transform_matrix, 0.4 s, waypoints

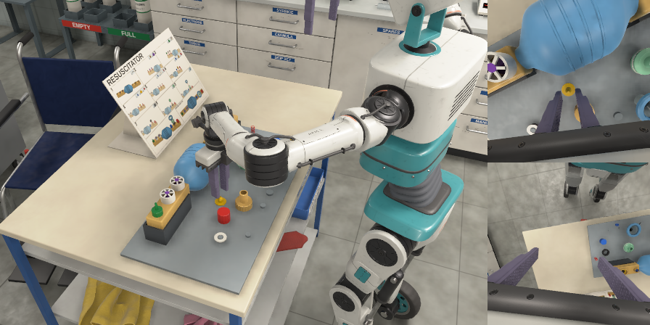R 426 -111 383, 0 0 -100, 0 100 0, 128. L 402 405 60, 0 0 -100, 1 -100 0, 28. Base. Camera -293 1119 984, 50 -59 -64, -77 -64 -1
right matrix: -1.000 0.001 0.001 0.426 0.001 1.000 0.002 -0.111 -0.001 0.002 -1.000 0.383; gripper: 0.128
left matrix: 1.000 0.014 -0.001 0.402 0.014 -1.000 0.000 0.405 -0.001 0.000 -1.000 0.060; gripper: 0.028
base: 0.000 0.000 0.000

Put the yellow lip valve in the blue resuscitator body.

left matrix: 1.000 0.015 0.000 0.402 0.015 -1.000 0.001 0.405 0.000 -0.001 -1.000 0.032
